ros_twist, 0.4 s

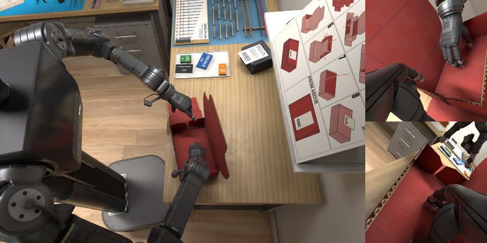R 410 -31 815, 1 1 -100, 14 99 1, 61, tips 13 2 105, 18 74 106, 3 77 105, -10 77 102, -23 78 91. L 403 131 894, 9 -7 -99, -79 61 -12, 61, tips 13 11 103, 13 -90 104, 5 -37 63, -9 -34 56, -18 -33 50. Base. Camera 409 -300 1723, -2 44 -90, 98 -16 -10

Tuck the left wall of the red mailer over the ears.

right_twist: {linear: {x: 0.000, y: 0.000, z: 0.000}, angular: {x: 0.00, y: 0.00, z: 0.00}}
right_gripper: {position: 0.045}
right_thumb: {thumb_x: 0.001, thumb_y: -0.003, thumb_z: -0.001}
right_index: {index_x: 0.000, index_y: 0.004, index_z: -0.001}
right_middle: {middle_x: 0.000, middle_y: 0.000, middle_z: 0.000}
right_ring: {ring_x: 0.000, ring_y: 0.000, ring_z: 0.000}
right_little: {little_x: 0.000, little_y: 0.000, little_z: 0.000}
left_twist: {linear: {x: -0.004, y: 0.073, z: -0.001}, angular: {x: -0.01, y: 0.00, z: -0.68}}
left_gripper: {position: 0.062}
left_thumb: {thumb_x: 0.000, thumb_y: 0.000, thumb_z: 0.000}
left_index: {index_x: 0.000, index_y: 0.000, index_z: 0.000}
left_middle: {middle_x: 0.000, middle_y: 0.000, middle_z: 0.000}
left_ring: {ring_x: 0.000, ring_y: 0.000, ring_z: 0.000}
left_little: {little_x: 0.000, little_y: 0.000, little_z: 0.000}
cmd_vel: {linear: {x: 0.000, y: 0.000}, angular: {z: 0.000}}
